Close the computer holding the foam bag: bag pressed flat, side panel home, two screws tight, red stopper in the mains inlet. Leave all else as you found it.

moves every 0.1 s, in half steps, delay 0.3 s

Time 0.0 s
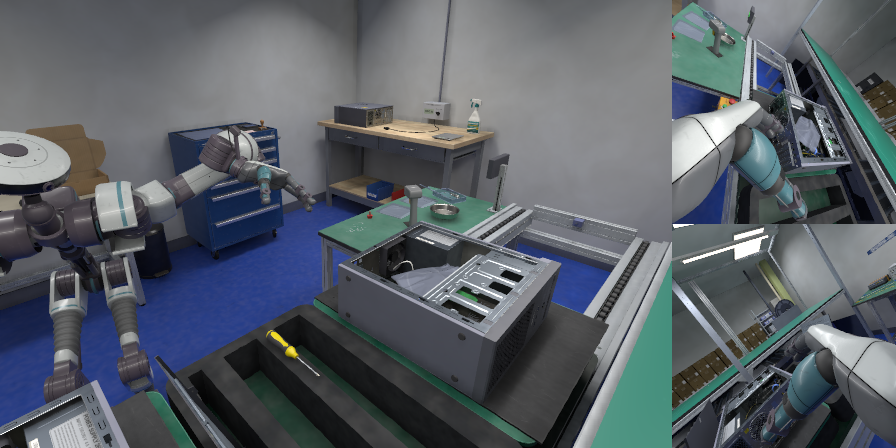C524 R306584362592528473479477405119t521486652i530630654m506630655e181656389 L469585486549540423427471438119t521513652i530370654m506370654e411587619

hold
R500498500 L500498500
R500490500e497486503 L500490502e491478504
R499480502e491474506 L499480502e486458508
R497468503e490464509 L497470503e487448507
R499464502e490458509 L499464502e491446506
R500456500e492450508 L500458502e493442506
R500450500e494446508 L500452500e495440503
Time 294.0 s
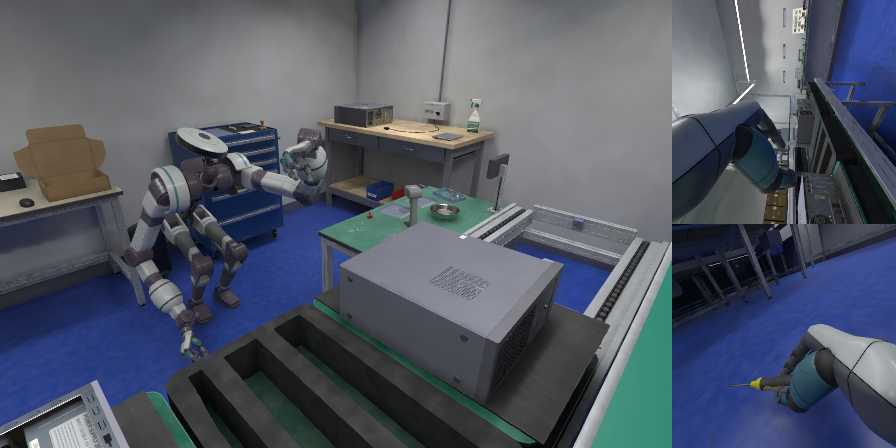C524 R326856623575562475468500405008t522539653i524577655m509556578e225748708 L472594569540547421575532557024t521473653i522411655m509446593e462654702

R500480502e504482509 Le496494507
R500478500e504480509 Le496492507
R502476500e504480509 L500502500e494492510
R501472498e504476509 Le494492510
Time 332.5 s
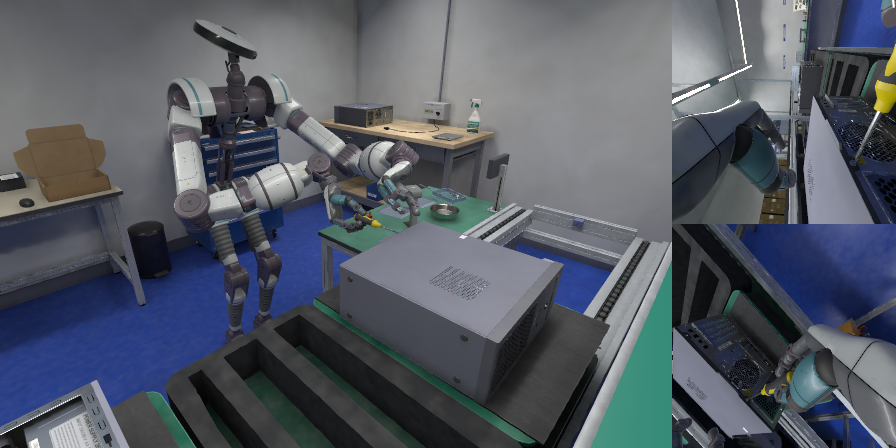C524 R520619533578507438480597485015t521540653i533573654m508576654e384615540 L551594492539547421576532556024t521473653i522411655m509446593e515603650

R503500497
R503500495
hold
R503500497
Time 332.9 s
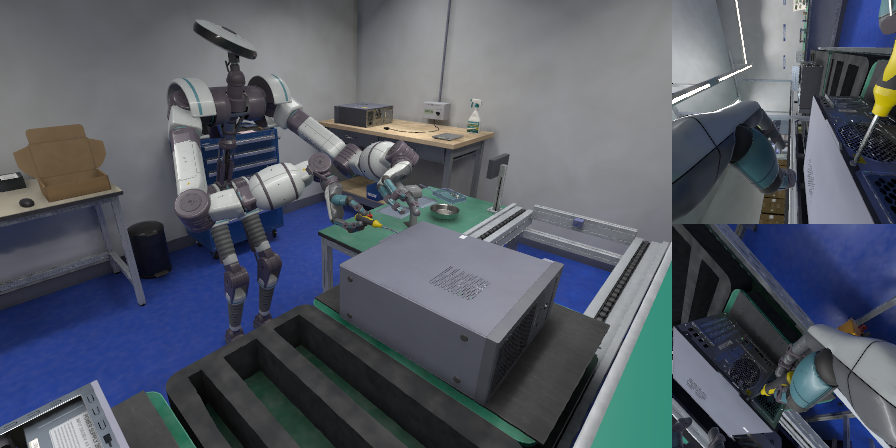C524 R520619532578507438480597485015t521540653i533573654m508576654e384615540 L551594492539547421576532556024t521473653i522411655m509446593e515603650

hold
hold
hold
hold
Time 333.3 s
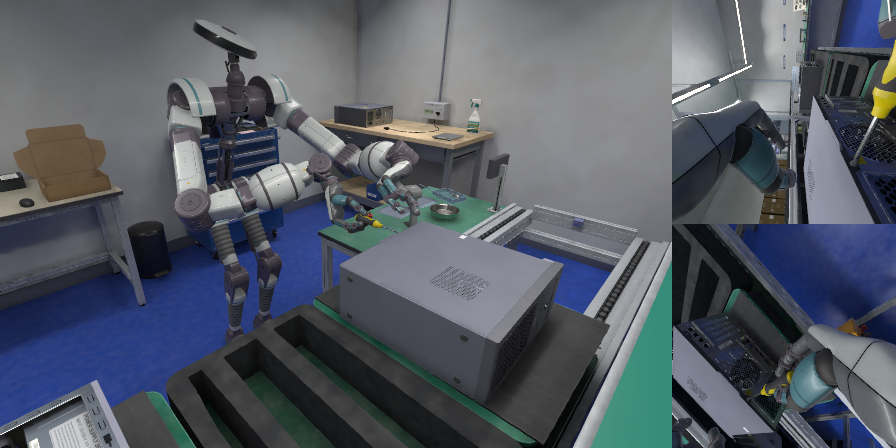C524 R521619532578506438480597485015t521540653i533573654m508576654e384615540 L551594492539547421576532556024t521473653i522411655m509446593e515602650

R503498495t504531488i498484494m500485493
R505500495t504533487i497483494m500483493
R505500495i497483493
Rt504533486
Rm499483492
hold
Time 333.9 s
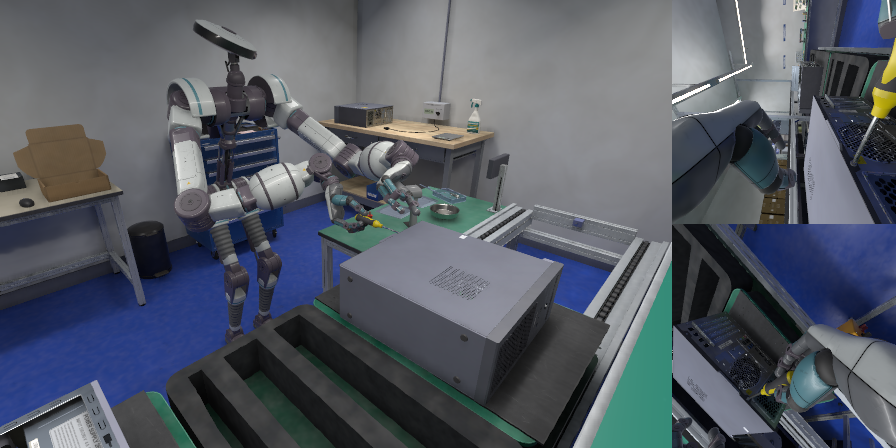C524 R521619532578507438480597485014t521540653i534573654m509576654e385615540 L551594492539547421576532556024t521473653i522411655m509446593e515603650

hold
R505500495516500481500
R504500493532498465500
R502502491541498458500
R500500492538500461500
R502500493525500475500e471526514
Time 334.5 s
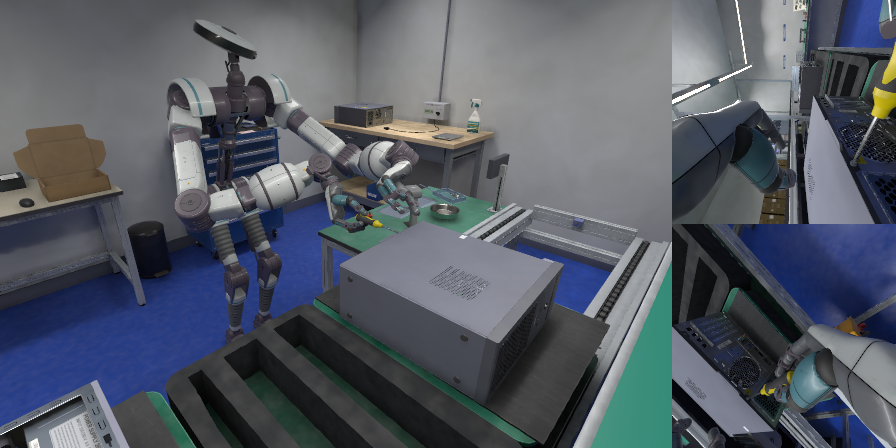C524 R521619532579505439488599492014t521540652i534573654m510576654e381618541 L551594492539547421576532556024t521473653i522411655m509446593e515603650

hold
Rt508533487m498482492
hold
hold
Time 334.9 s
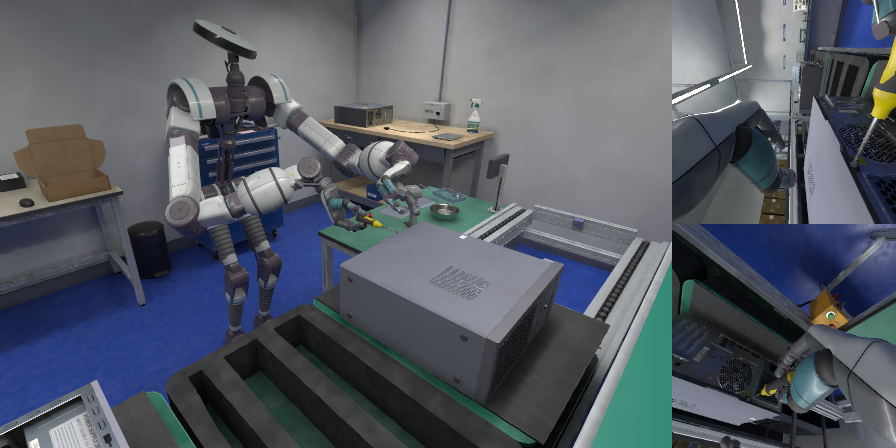C524 R521619531579501439509599514014t518540652i534572653m510577654e374623543 L551594492539547421576532556024t521473653i522411655m509446593e515602650

hold
R505500495
R505500495503500495500t510533487
R506500492516500481500
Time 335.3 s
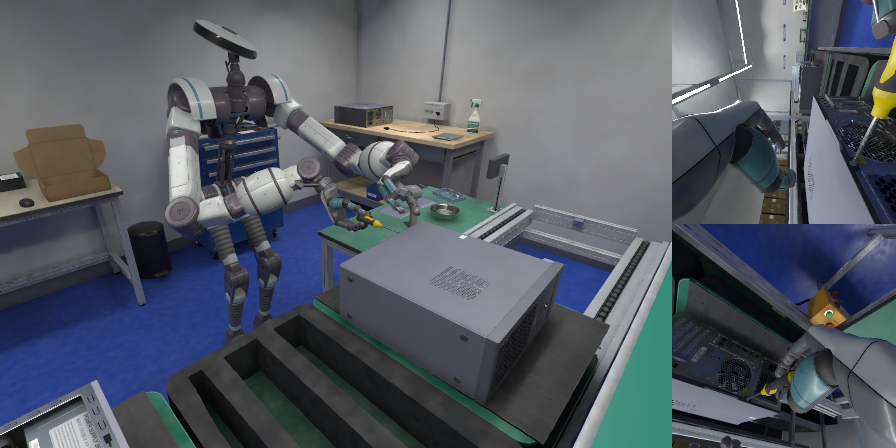C524 R521619531580501440509599514014t518541652i534572653m509577654e374623543 L551594492539547421576532556024t521473653i522411655m509446593e515602650

R504502493531500467500
R504504491539500459500
R504502491537500459500
R504500491524498473500
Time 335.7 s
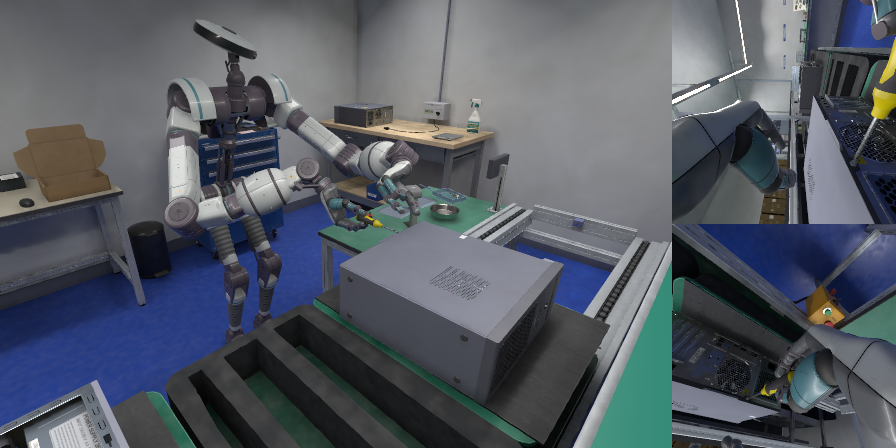C524 R521619532580499439517596522014t519540652i534572653m509577654e371626545 L551594493539547421576532556024t521473653i522411655m509446593e515602650

R504500491t512534487m498481492
hold
R504500493501500498500t514534486
hold
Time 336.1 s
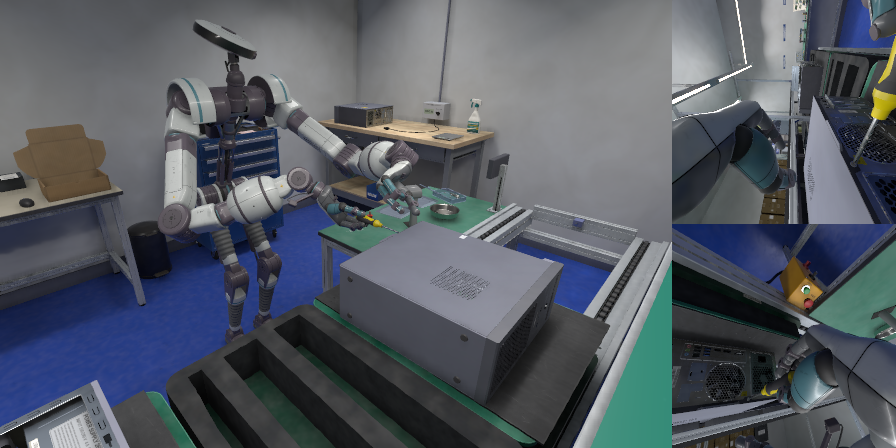C524 R521619531579495439537584541013t517541652i534571653m509577654e365631548 L551594492539547421576532556024t521473653i522411655m509446593e515602650

hold
R506500492
R508500492503500495500
R508500492511500487500t515534486m500481491e495516514
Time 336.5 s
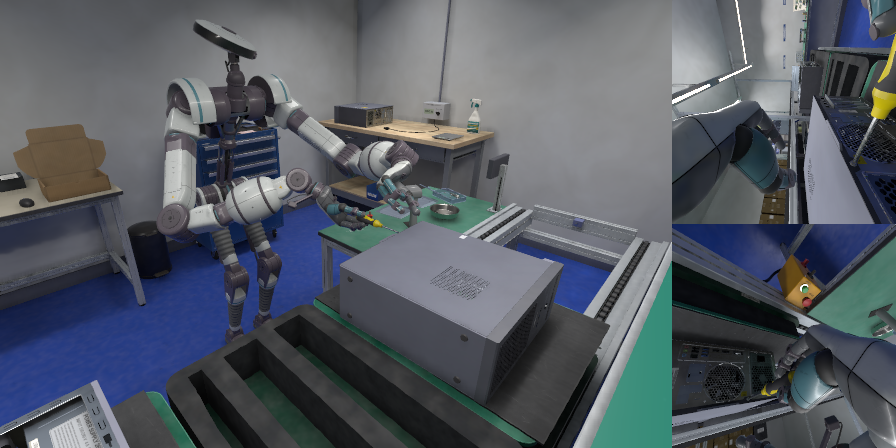C524 R521619531579495439537583541013t517541652i534571653m507576654e365631548 L551594492539547421576532556024t521473653i522411655m509446593e515602650

R508500490521500478500e488526524
R506504490528500472500
R506500490525500471500
R508502490518500481500t516534486
hold
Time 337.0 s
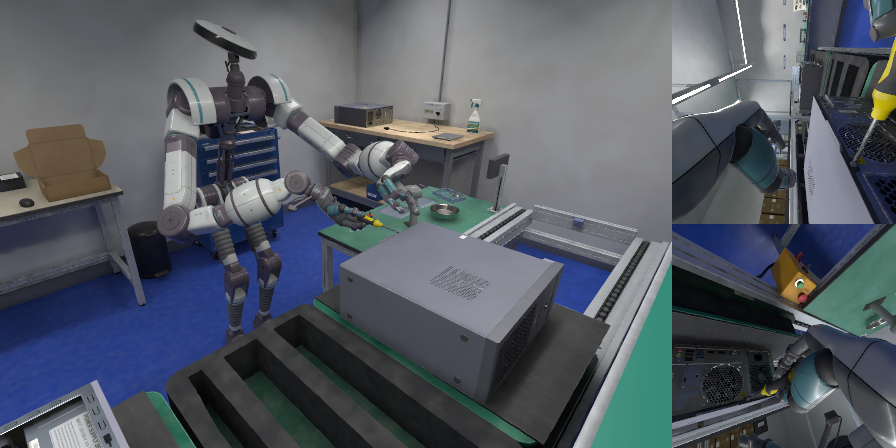C524 R521619531578494438545575549013t517541652i534571653m507577654e362635552 L551594493539547421576532556024t521473653i522411655m509446593e515603650

hold
hold
Rt517534486
hold
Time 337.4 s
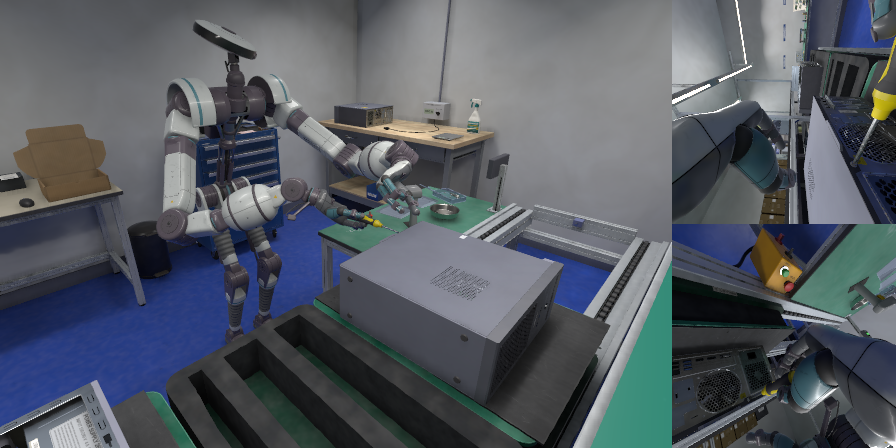C524 R521619531578492437552565556013t517541652i534571653m507577654e361637554 L551594492539547421576532556024t521473653i522411655m509446593e515603650

hold
R506498490488500511500
R506498490474500525500t518534486
R506496492467500531500
R506498492471500530500
R506498492482500519500
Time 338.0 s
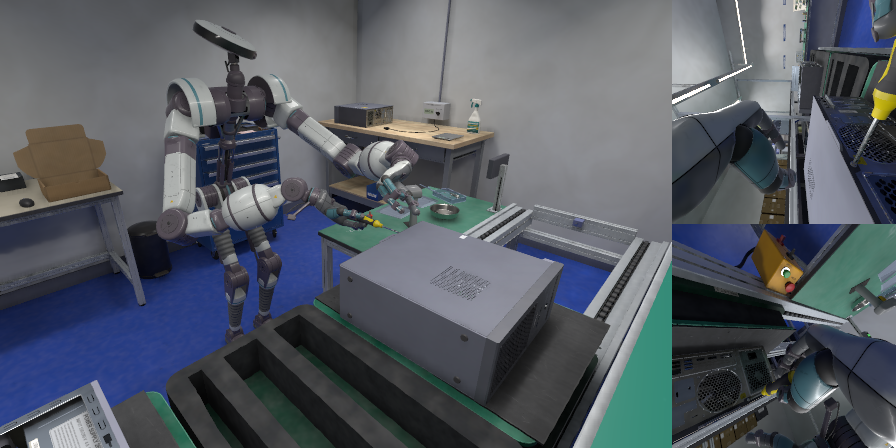C524 R521619531578492438547572551013t517541652i534571653m507576654e362634551 L551594492539547421576532556024t521473653i522411655m509446593e515603650

hold
hold
Ri496483493
hold
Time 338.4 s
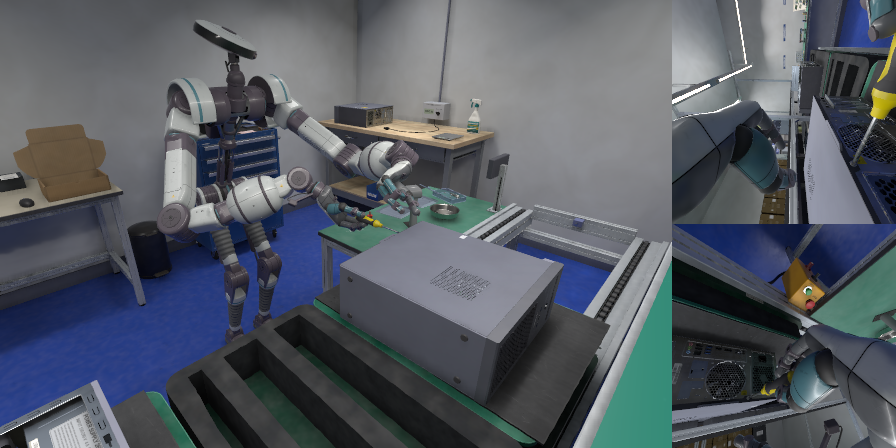C524 R521619531579495439533587537013t521541652i534572653m507575654e366629547 L551594492539547421576532556024t521473653i522411655m509446593e515603650

hold
hold
R505500495
hold
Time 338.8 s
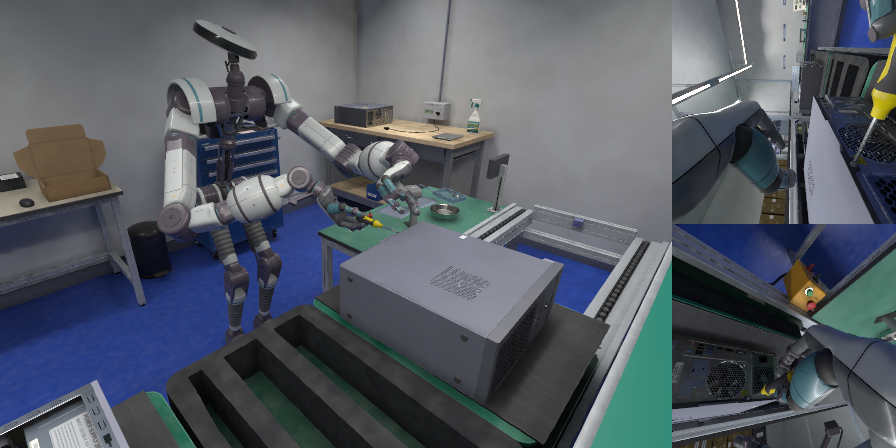C524 R521619531579495439533587537013t521541652i534573653m507575654e366629547 L551594492539547421576532556024t521473653i522411655m509446593e515603650

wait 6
R503502495
hold
R501502498e501506506
hold
R500500500
R498500500
